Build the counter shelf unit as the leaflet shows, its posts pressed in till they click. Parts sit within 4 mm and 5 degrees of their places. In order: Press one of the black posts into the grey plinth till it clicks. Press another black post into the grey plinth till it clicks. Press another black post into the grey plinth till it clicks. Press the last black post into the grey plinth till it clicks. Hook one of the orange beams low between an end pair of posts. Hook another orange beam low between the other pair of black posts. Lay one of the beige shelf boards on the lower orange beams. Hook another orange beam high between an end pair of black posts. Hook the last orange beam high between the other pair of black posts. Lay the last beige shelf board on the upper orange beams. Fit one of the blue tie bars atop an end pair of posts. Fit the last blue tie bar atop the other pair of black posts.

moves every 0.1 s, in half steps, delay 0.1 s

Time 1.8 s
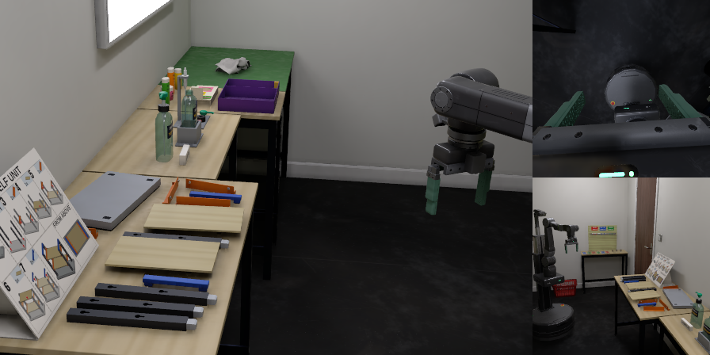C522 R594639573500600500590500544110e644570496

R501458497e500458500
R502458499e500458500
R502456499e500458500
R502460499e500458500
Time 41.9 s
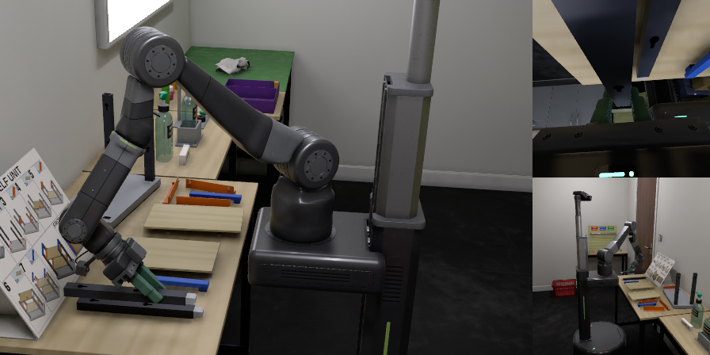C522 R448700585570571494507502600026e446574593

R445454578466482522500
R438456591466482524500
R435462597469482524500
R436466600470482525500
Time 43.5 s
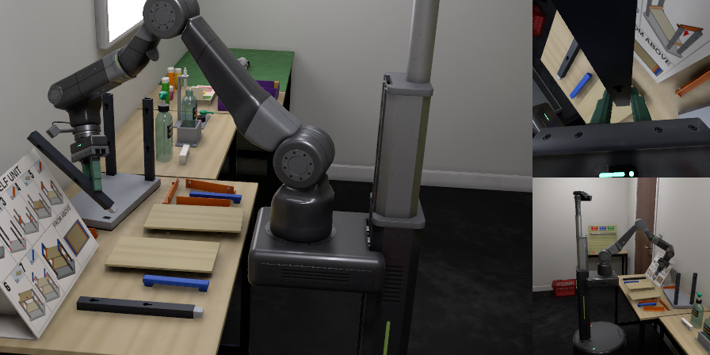C522 R395678667516587453434545560026e447566659

R433514603483484538500
R432518601485484542500
R431520599485484542500
R436526590487482540500
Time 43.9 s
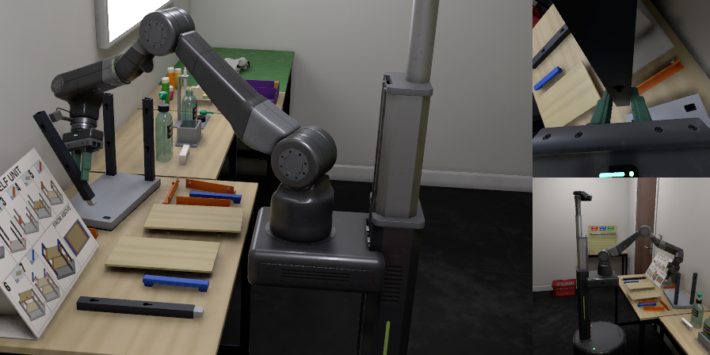C522 R380681690499582443417531546026e443580675

R443532577489482540500
R454532556490484535500
R465530536491486528500
R478522518494490518500
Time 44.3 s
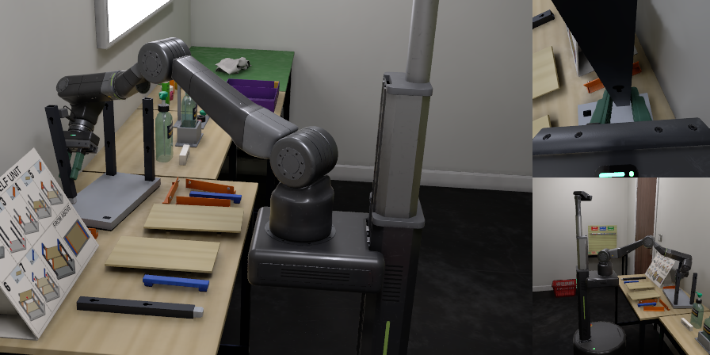C522 R369686706486576436406511533026e439601689

R488514509497494510500
R496504502500496507500
R500500500
hold
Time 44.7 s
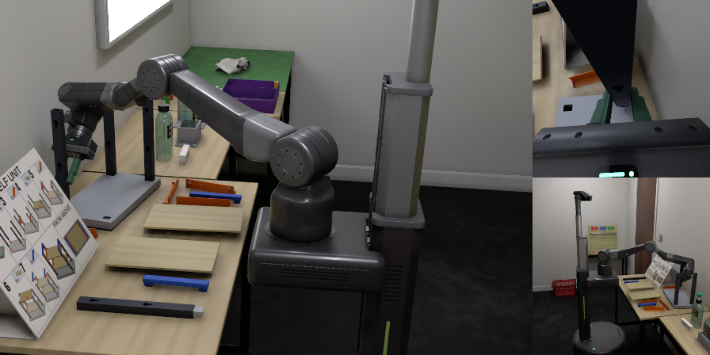C522 R364691711482571432403500526026e438610692

hold
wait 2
R501496496
hold
R501496496
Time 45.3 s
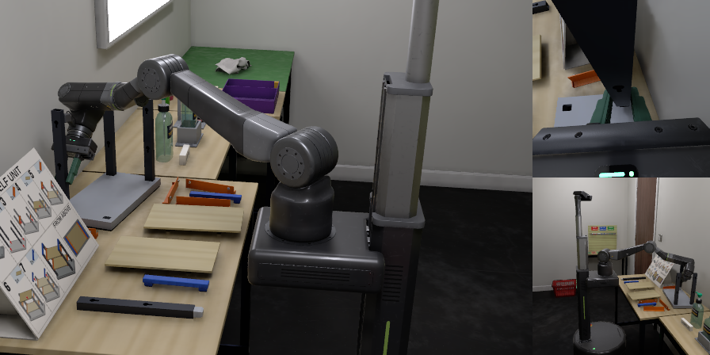C522 R364691711482571432403500526026e438610692

R502496497
hold
hold
R501508498
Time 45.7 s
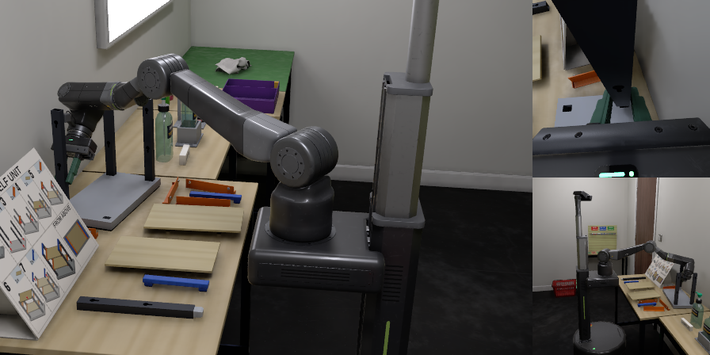C522 R364691710482571432403500526026e438610692

R501520498
R501528498500502500500
R501528498
R501528496501500498500
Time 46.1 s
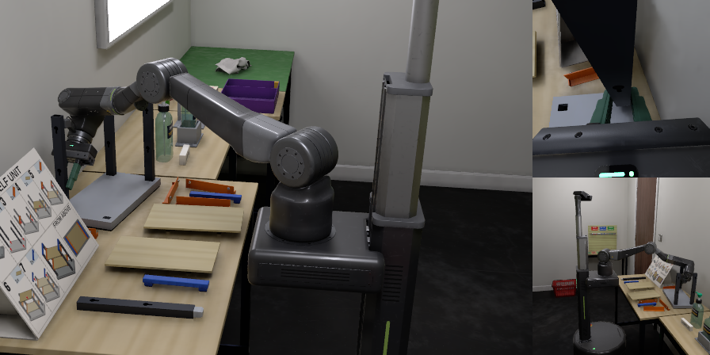C522 R364695710482571432404500526026e437612693

R501528493504500498500
R501526493504500498500
R500528490507500498500
R500530490
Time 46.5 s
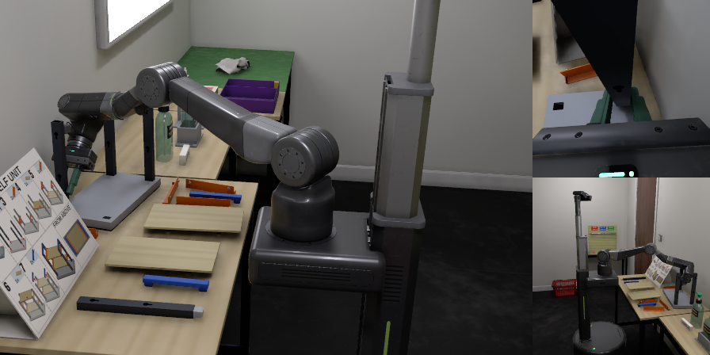C522 R364699710482572433404500526026e437615693

hold
hold
R502514494501500498500
R504500498496500499500
R504494498
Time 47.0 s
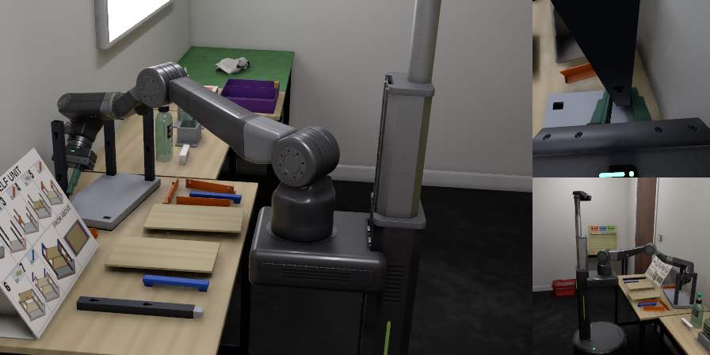C522 R364699710482572433404500526026e437615692

R502492497
R502490497
hold
hold
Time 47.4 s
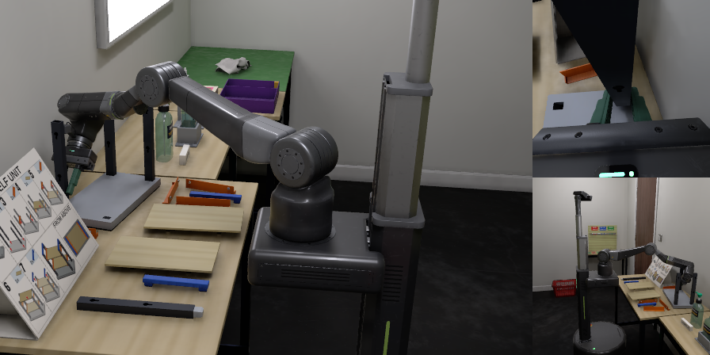C522 R364699710482571432403500526026e437615693

R502492497498500499516
hold
hold
hold
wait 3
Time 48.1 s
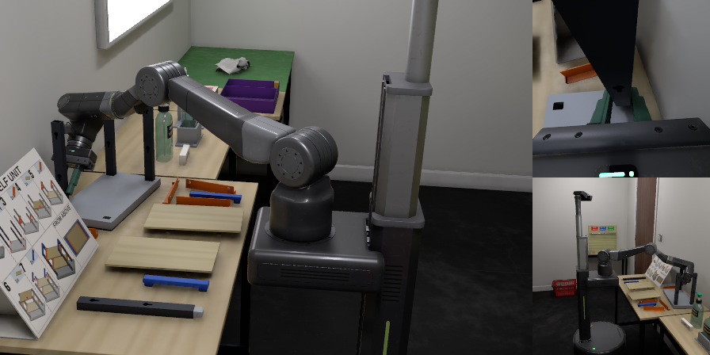C522 R364699710482572433403500526026e437614693

hold
R505494509
R509474525
R514462534501502498500
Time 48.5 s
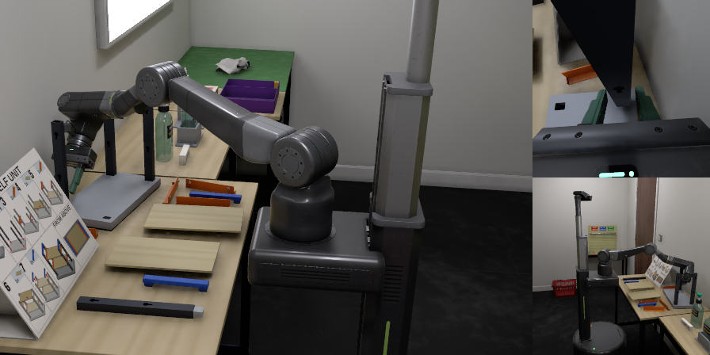C522 R364698710482571432403501526042e437615693

R519462535501504496500
R530468526505510486500
R549474515513520470500
R566476490517528458500
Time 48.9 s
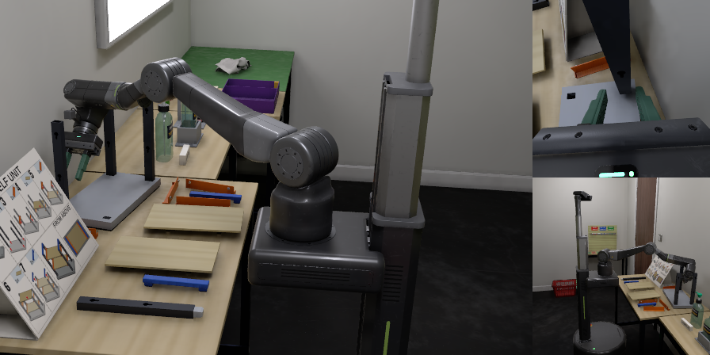C522 R368691718483573434405505530042e440611696

R575484459519528452500
R578492429519526449500
R572496404518524451500
R566500389518522453500
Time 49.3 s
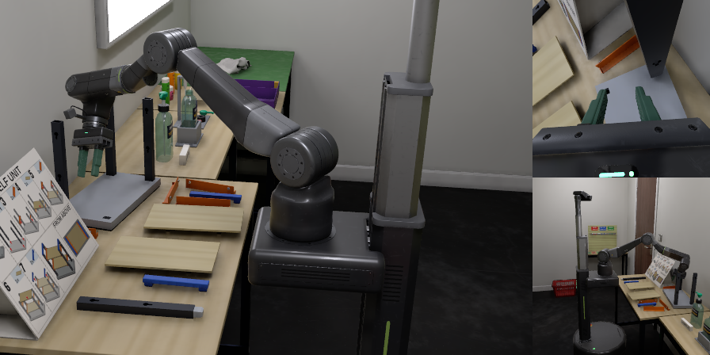C522 R383687711497584446419530551042e443590687

R560504382517520455500
R557506380516518459500
R557508380518516463500
R557508380518514466500
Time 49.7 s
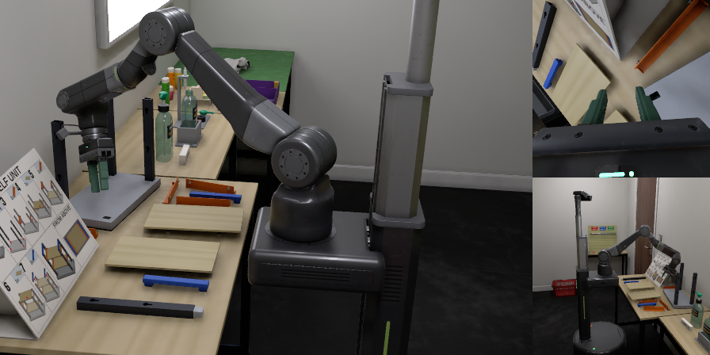C522 R396688687518588456441545567042e443576670

R556510382517514468500
R556510384519516469500
R558510386519516469500
R561510385519514472500
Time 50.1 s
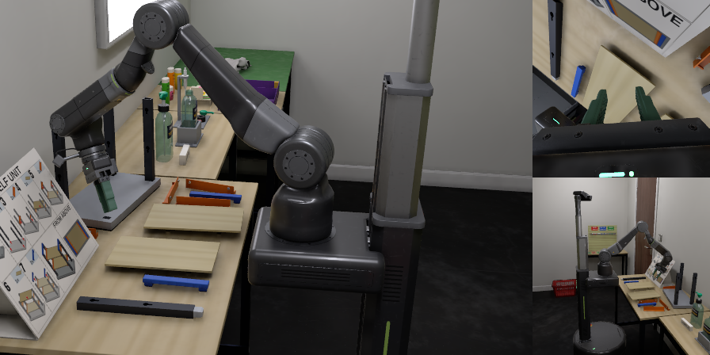C522 R408691662535587466461547579042e442570653

R561512385521514473500
R564512388522514474500
R564512390522514474500
R566510392523514477500
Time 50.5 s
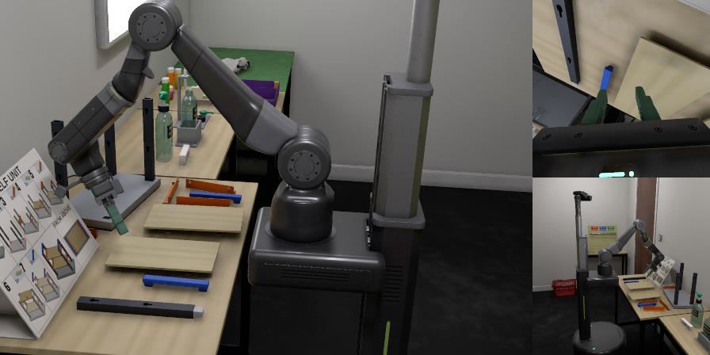C522 R421693638549583475479539589042e442567635

R569512391524514478500
R569514394526516477500
R570516400527516478500
R564520413527516481500
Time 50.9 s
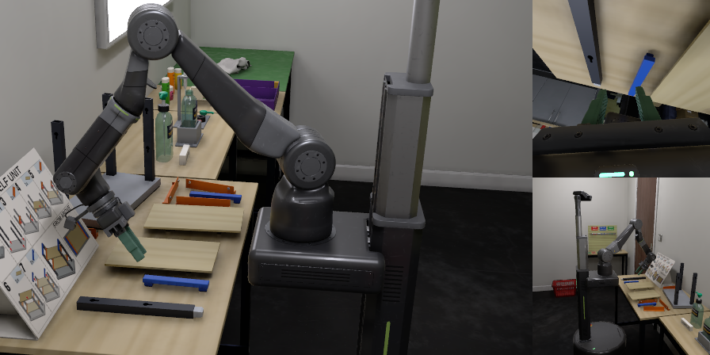C522 R435696614561578484494524597042e443568616

R557524430525514484500
R542522449523512487500
R530518468517508491500
R518512483509506495500
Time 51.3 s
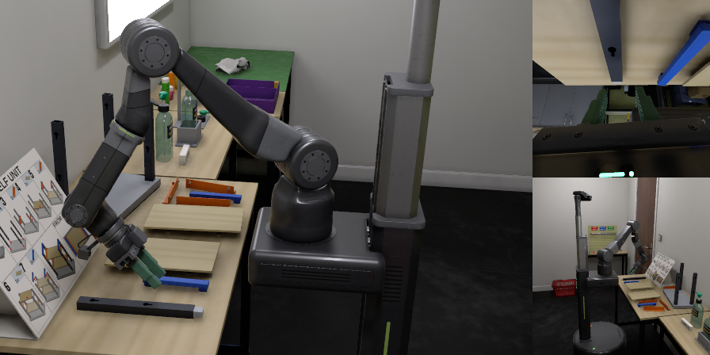C522 R447701598569572493506504600042e443573601

hold
hold
hold
hold
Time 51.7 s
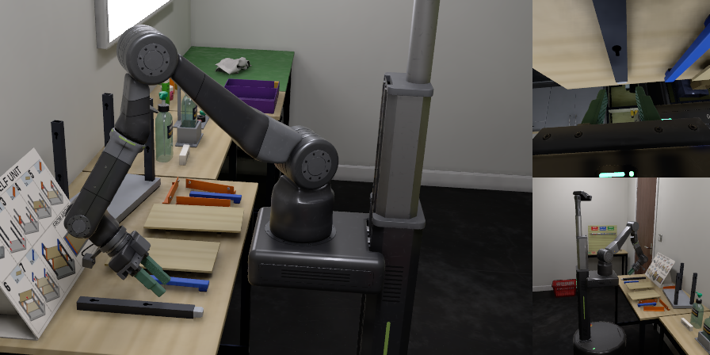C522 R449703596571570494508500600042e443575598

hold
hold
R502498504
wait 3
R504518501
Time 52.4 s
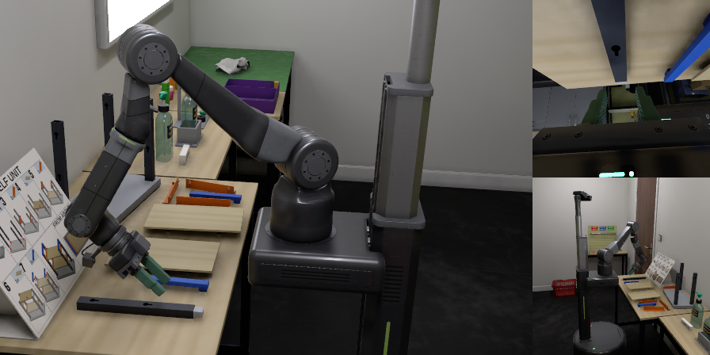C522 R449703596571571494508500600042e443575598

R507538501
R510548500
R510548500
R512542501
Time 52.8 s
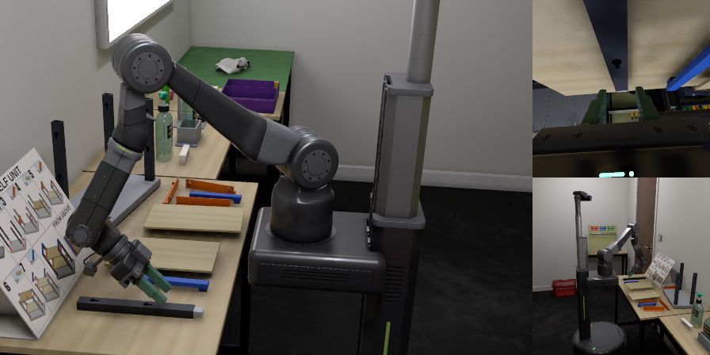C522 R450710596571570494508500600042e440580597

R509534502
R504518501
hold
hold
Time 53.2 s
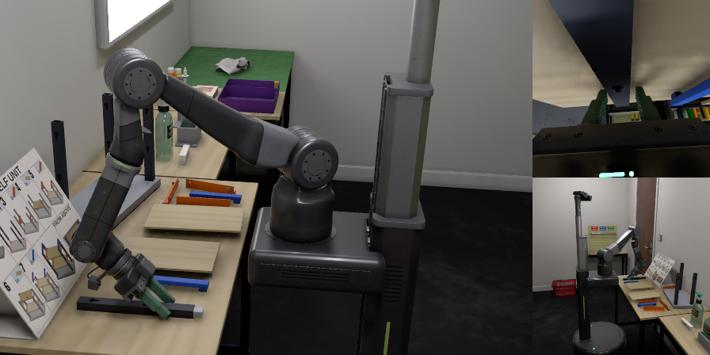C522 R452717596571570494508500600042e437586595

R503498502500500500460
R503498502500500500460
R502498501500500500460
hold
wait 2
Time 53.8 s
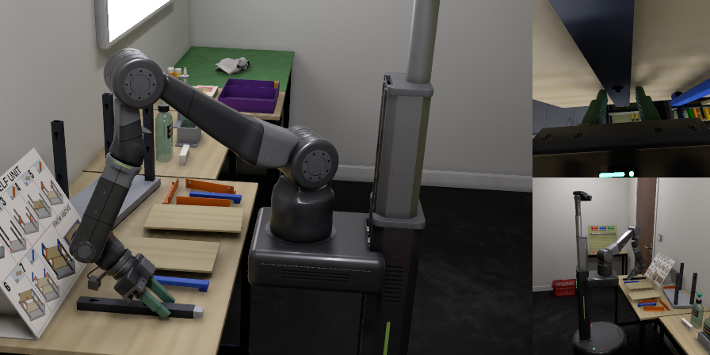C522 R452717596571570494508500600042e437586595

R502500501500500500475
hold
R502496501
R502484501
R502466501
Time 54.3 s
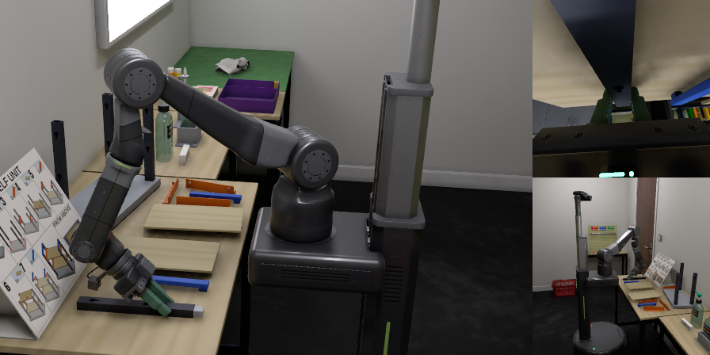C522 R452717596571570494508500600026e437586595

R502450501
R502440501
R502446501
R502458501
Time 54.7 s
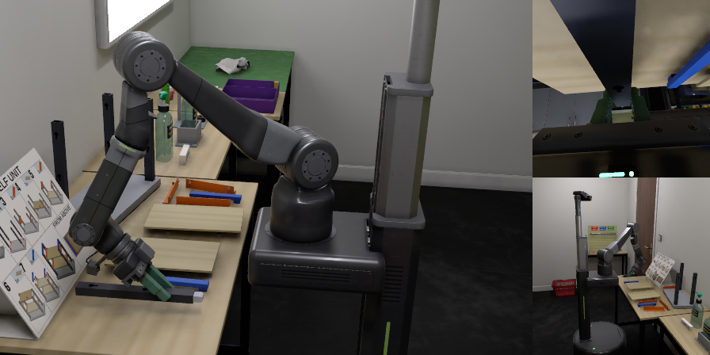C522 R451706596571571494509500600026e441578597

R503476502
hold
hold
hold
R489488514490494507500
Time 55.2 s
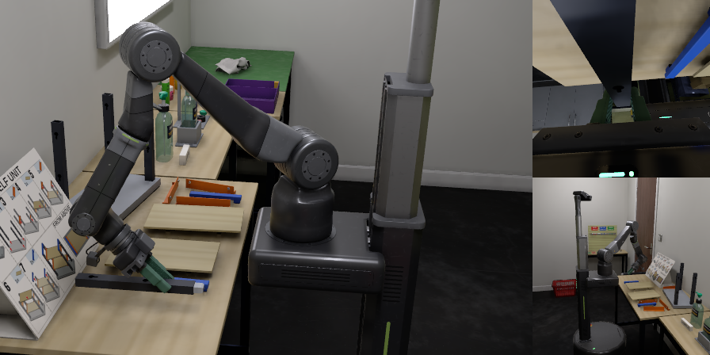C522 R452702596571570494508500600026e444574598

R476478532479488514500
R458470561466482522500
R444470583458476528500
R436472600458474531500
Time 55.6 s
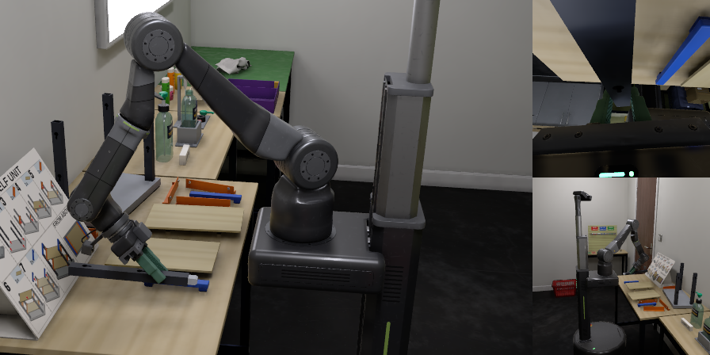C522 R446698603565575489500515599026e445569606

R435478607463476532500
R436482610466476534500
R436482610467476536500
R437482611469476537500
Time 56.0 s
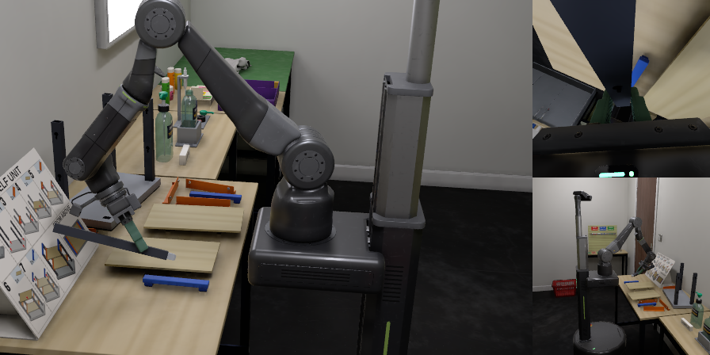C522 R432693625549584476476540588026e446563627

R440484613471476538500
R443484613472478539500
R443484613474478540500
R445486614474476543500
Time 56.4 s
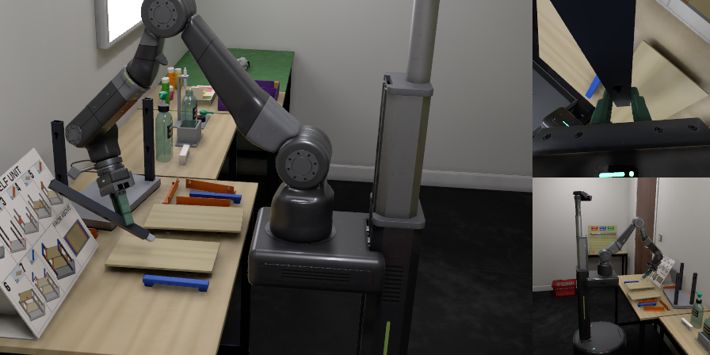C522 R419690649531588463449548572026e448562647

R446486615476476544500
R449488615477478546500
R450492613478478548500
R453496613478476551500
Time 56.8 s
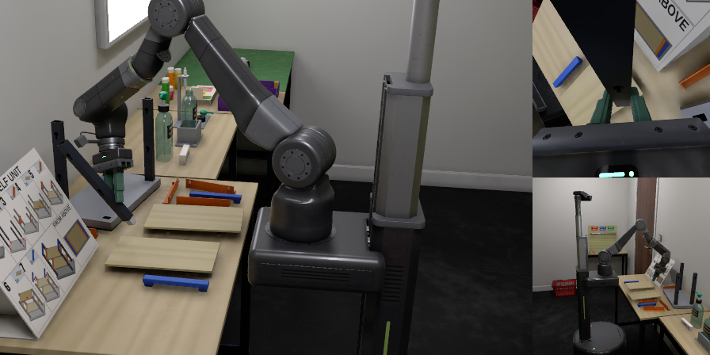C522 R407687674510586450424539553026e450566666

R458500607480476553500
R470508585482478549500
R479514560485482542500
R486514535490486530500
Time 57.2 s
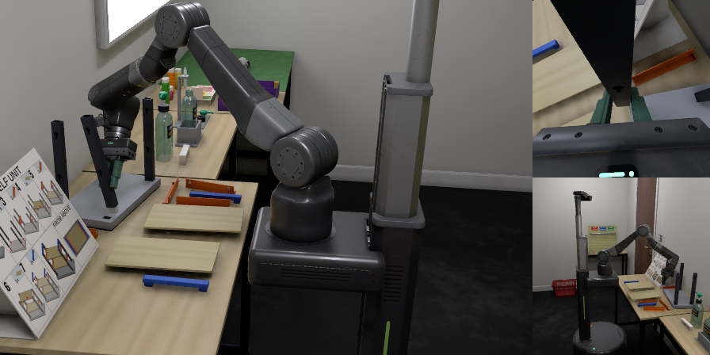C522 R398687695491578439408517535026e451577685

R491510518494492518500
R498504506497496508500
hold
R501498498
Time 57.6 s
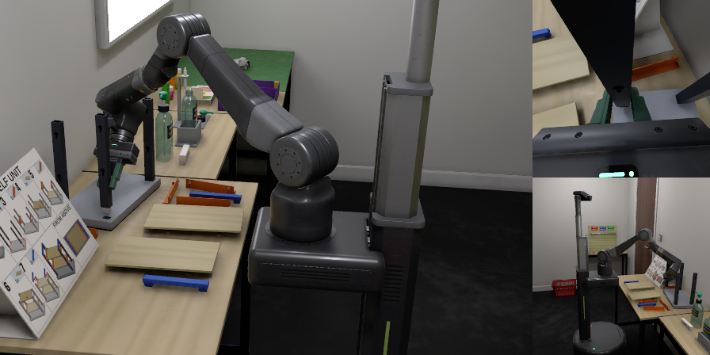C522 R395691702482571432403501526026e451584691

hold
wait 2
R504498495
R502496494
hold
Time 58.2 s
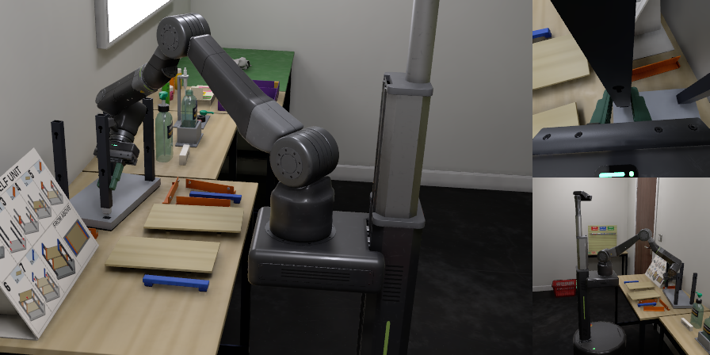C522 R396691702482571432403501526026e451584691

hold
hold
R502508497499500502500
R502518497
R501522498
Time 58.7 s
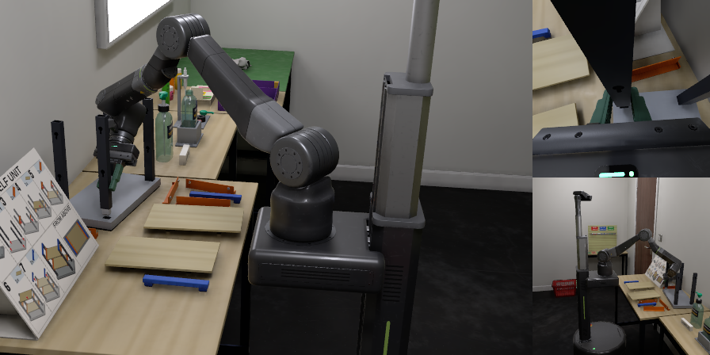C522 R395692702482570431403501526026e450584691

R501520498
R501524498
R502526497
R501524496503500500500
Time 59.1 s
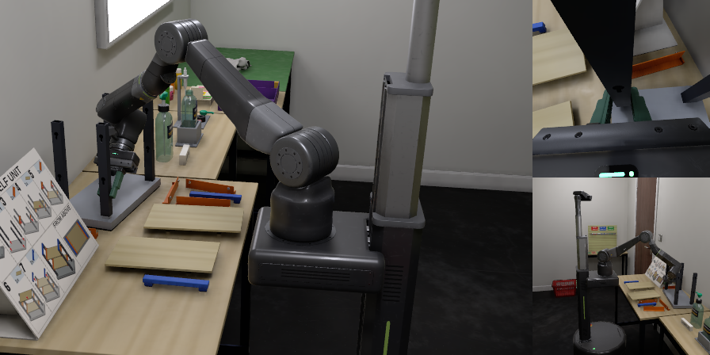C522 R395697702482570431403501526026e449588692

R502520494506500499500
R500524493506500499500
R500532490507500498500
hold
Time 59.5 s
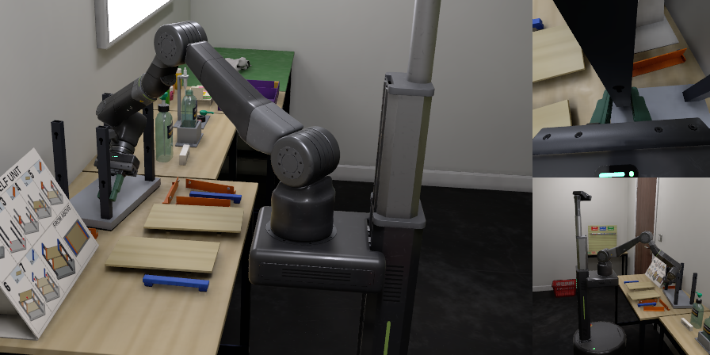C522 R395699702482571432403500526026e448589693

R500532490
hold
hold
R502514494501502498500
R502500497497502500500
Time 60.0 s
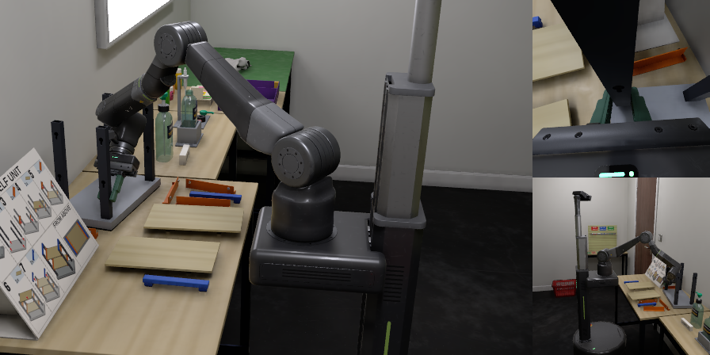C522 R395699702482572433403500526026e448589692

R501496498
R502494497
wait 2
R502494497497500500516
hold
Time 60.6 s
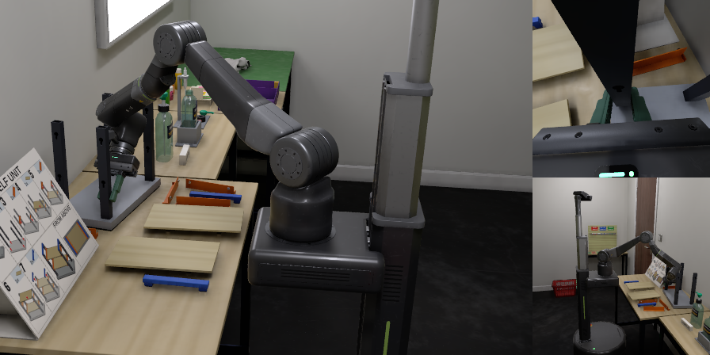C522 R395699702482571432403500526026e448589692

hold
hold
hold
hold
R504490508
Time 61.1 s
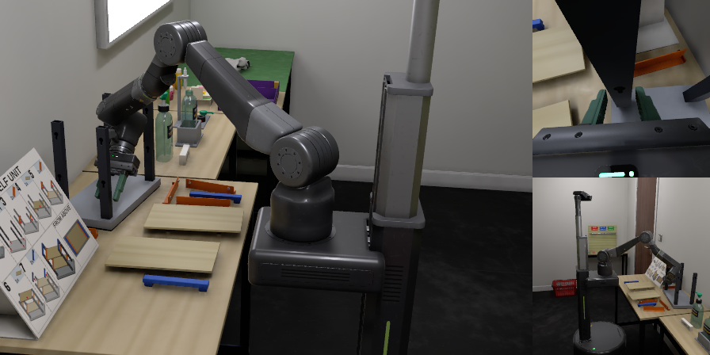C522 R396698702482571432403500526042e448588693

R509472525
R513462535501502498478
R516464538502506497500
R526472538509516489500
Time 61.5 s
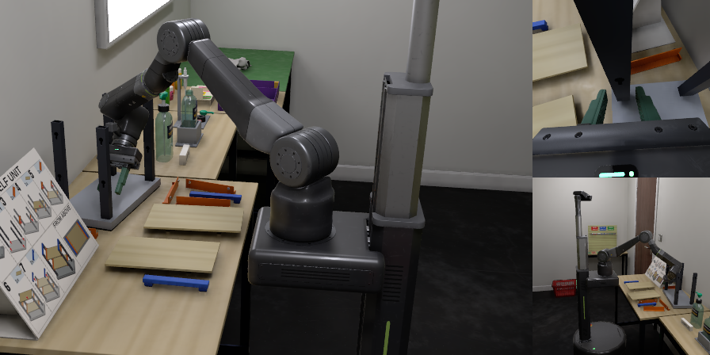C522 R397694706482571432404501527042e451587694

R544486541514532478500
R565498543519546469500
R585508548523554464500
R599512549525556464500
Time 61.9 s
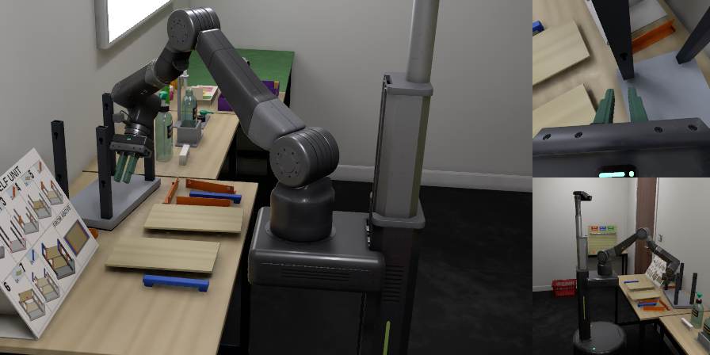C522 R406691716479579443413511548020e458579694

R606516549525556464500
R612518548524558466500
R616518549526558467500
R619516546527558468500
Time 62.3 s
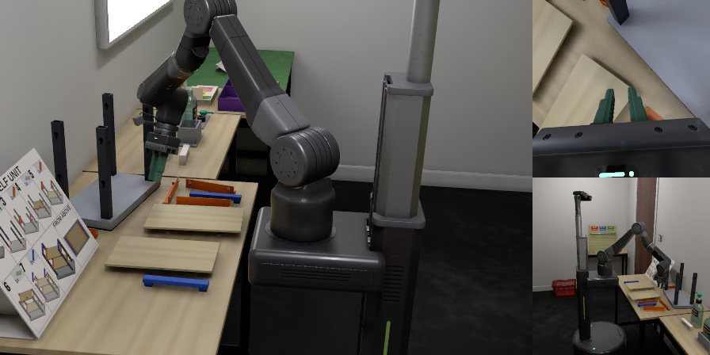C522 R428694727482593467445519581020e467568693

R618518543526558470500
R607520537524554476500
R588520530520548480500
R564520519517536485500
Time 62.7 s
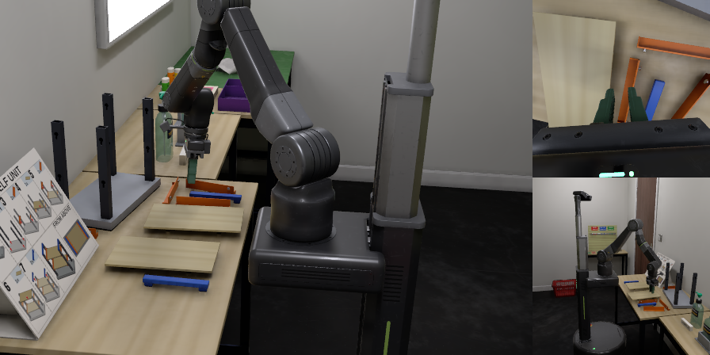C522 R452698736493599490487509599020e475563693

R538516509513524490500
R518510503506514495500
R507504501
hold
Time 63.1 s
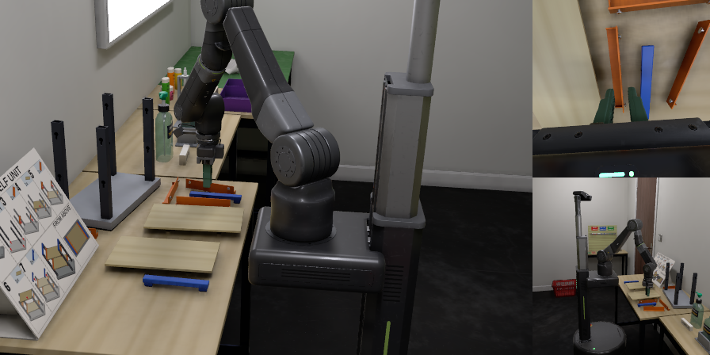C522 R461702739499600499507501600020e476563695

hold
hold
R500518497503500500500
R500538497
R501548496501500498500
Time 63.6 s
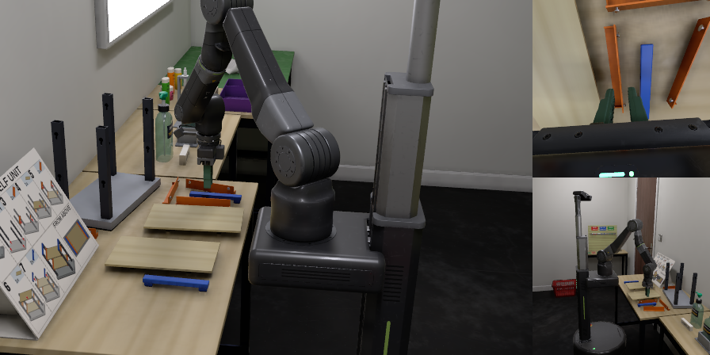C522 R462702739500600499508501600020e475564695

R500548497
R500542497
R501532498
R501516498
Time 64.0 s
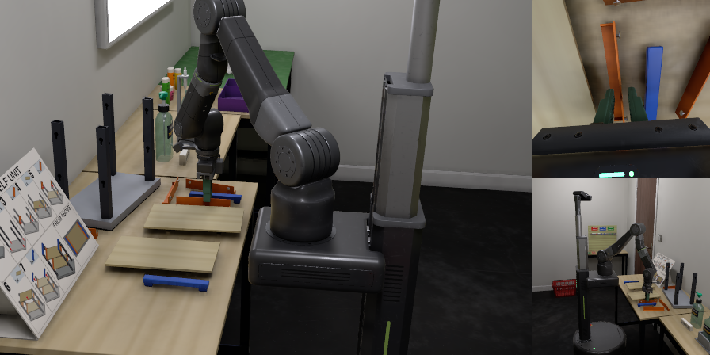C522 R461714739501600500508500600020e471572700

R501504498
hold
R501498498500500500480
hold
hold
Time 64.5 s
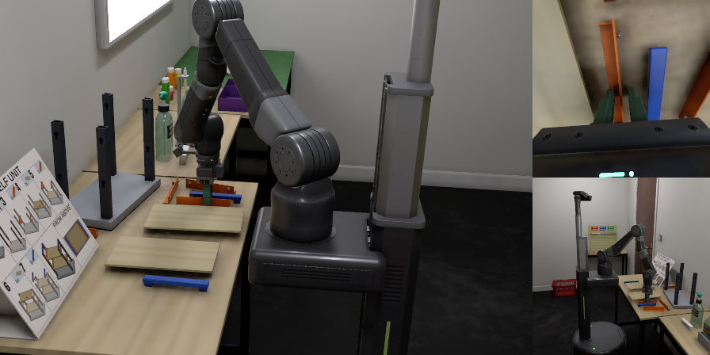C522 R461716739501600500508500600020e470573701

hold
hold
hold
R501494498
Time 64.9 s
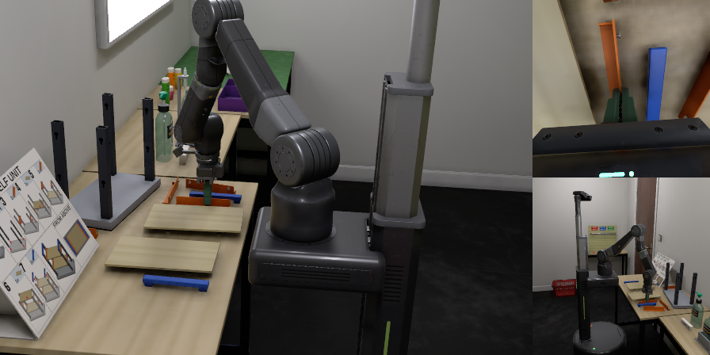C522 R461716739501600500508500600002e470573701

R501472498
R502448497
R502434497
R502438497
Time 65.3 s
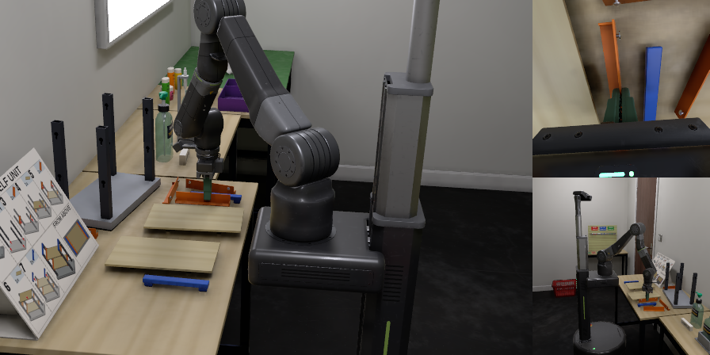C522 R461712739501600500508500600002e472569698

R501460498
hold
hold
hold
